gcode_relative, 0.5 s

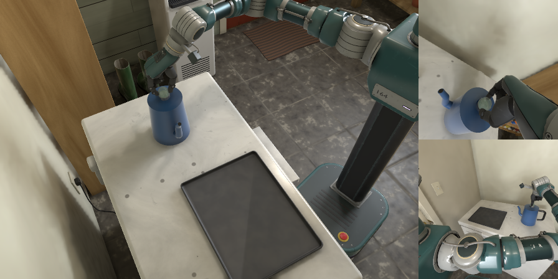R 539 -494 196, 1 0 -100, 91 -41 1, 14, tips 17 26 124, 15 65 125, 7 45 63, -10 43 56, -22 42 51. Base. Camera 934 176 966, -38 -46 -80, -73 68 -4

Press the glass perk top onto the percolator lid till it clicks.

G91 G1 X-0.4 Y-0.6 Z1.2 A0.0 B0.0 C0.0 S0.3
